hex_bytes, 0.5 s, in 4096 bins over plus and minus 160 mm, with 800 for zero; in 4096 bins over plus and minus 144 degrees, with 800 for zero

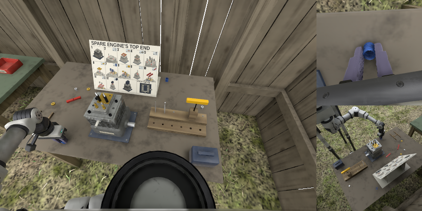R -483 667 265, 0 100 0, -100 0 -2, 20. Base. Head 0 54. Camera 691, 0 81 59, 100 0 0

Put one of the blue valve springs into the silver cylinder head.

7D078363580080079BD99800800800800800
